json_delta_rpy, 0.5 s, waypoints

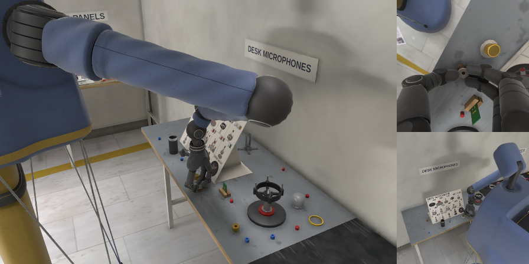R 523 -236 17, 2 0 -100, 94 34 2, 10, tips 0 -18 158, 15 15 160, -15 15 160. Base. Camera -54 -1106 797, 49 74 -45, 82 -57 -3

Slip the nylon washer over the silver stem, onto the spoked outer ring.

{"arm": {"position": {"x": 11.5, "y": -26.2, "z": 73.5}, "rotation": {"roll": 0.3, "pitch": 0.4, "yaw": -2.8}, "grip": 0.00, "thumb": {"thumb_x": 0.0, "thumb_y": 6.0, "thumb_z": -3.1}, "index": {"index_x": 0.0, "index_y": -4.9, "index_z": -2.2}, "middle": {"middle_x": 0.0, "middle_y": -4.8, "middle_z": -2.2}}}
